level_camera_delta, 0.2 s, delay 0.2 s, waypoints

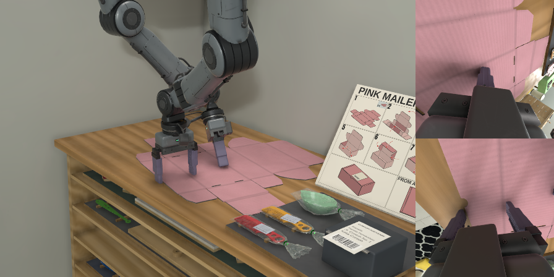R -64 586 1389, 5 100 3, 86 -6 50, 94. L 68 586 1485, 25 86 -45, 7 -48 -88, 0. Base. Camera 603, 1 33 94, 100 -4 0

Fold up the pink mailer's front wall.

R514502508500501500500 L493512496502499500501 B500500500
